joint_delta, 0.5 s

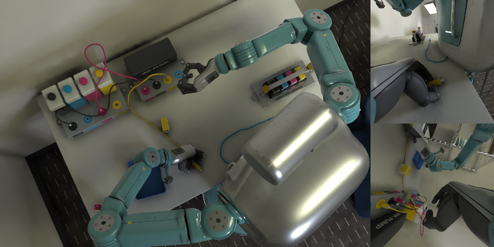R joints 71 39 -64 127 -126 41 132, 482 18 205, 79 39 -47, -42 91 5, 11, tips 18 28 107, 18 65 108, 6 43 74. L joints 96 58 -126 121 -52 42 135, 242 161 -1, -58 -5 -82, -8 100 0, 3, tips 18 -33 106, 18 -59 108, 7 -44 74. Torso joints 257. Base. Camera 184 260 1407, 14 -12 -98, -67 -74 0

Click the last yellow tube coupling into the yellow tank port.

R500500500500500500500501t500500500i500500500m500500500 L500500500500500500500497t502481489i504520487m500500497
